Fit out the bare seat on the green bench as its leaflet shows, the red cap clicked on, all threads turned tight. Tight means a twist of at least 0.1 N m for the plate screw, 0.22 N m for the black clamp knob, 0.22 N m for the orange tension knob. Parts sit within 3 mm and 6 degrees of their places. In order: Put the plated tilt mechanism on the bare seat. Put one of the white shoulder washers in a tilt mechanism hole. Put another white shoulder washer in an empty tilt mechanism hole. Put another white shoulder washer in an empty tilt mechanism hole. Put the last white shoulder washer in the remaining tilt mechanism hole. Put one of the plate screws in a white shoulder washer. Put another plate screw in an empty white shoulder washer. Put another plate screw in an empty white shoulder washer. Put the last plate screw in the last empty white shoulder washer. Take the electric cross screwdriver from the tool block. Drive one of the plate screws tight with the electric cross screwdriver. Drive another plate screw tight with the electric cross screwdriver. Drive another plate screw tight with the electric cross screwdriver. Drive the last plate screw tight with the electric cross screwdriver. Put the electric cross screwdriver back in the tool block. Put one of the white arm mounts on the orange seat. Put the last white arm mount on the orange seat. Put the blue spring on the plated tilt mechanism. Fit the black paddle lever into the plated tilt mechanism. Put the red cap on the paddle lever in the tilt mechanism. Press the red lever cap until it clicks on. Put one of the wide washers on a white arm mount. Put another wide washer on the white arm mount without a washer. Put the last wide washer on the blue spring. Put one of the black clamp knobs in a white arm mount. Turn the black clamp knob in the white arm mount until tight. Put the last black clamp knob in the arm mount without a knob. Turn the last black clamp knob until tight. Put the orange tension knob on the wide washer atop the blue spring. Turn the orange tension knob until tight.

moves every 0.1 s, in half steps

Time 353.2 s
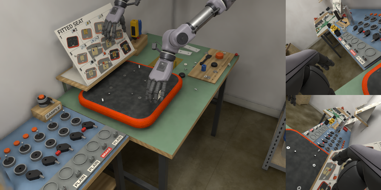C538 R463650572500600500446500416096t515488623i526605624m505606625r484606622l460602603e513583663 L509668472500600500554500584096t515512623i526395624m505394625r484394622l460398603e587570511

hold
L502500498
L503504491498498502500
L507508481497496507500
L515516467493492509500
L522518452490490514500
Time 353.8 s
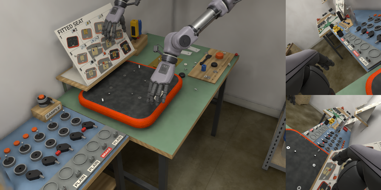C538 R463650572500600500446500416096t515488623i526605624m505606625r484606622l460602603e513583663 L510669467496600497551504586096t515512623i526395624m505394625r484394622l460398603e589574511

L533524442489490516500
L543526430485488521500
L558530427481486521500
L573530420480488524500
L590530422478490524500
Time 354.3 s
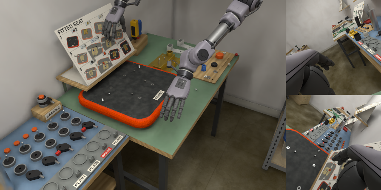C538 R463650572500600500446500416096t515488623i526605624m505606625r484606622l460602603e513583663 L522676448479596483539525589096t515512623i526395624m505394625r484394622l460398603e601588512

L610524420474494523500
L616512431469500522500
L567476466466516526500
L510432500463534533500
L489402520462542537500
